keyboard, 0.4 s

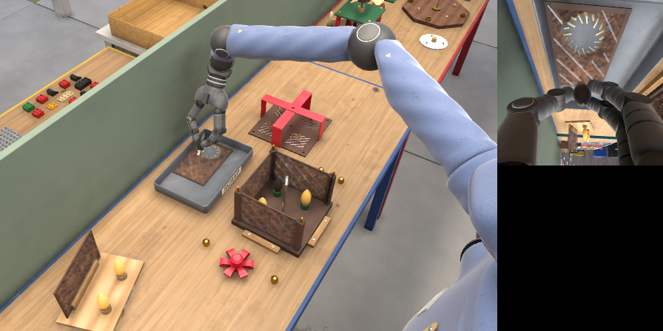R -128 1059 1142, -25 85 -46, 88 0 -48, 18, tips 0 -21 176, 15 20 178, -15 20 178. Base. Camera 1161, 2 72 70, 100 -2 0

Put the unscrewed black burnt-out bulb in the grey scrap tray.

> f6 x15
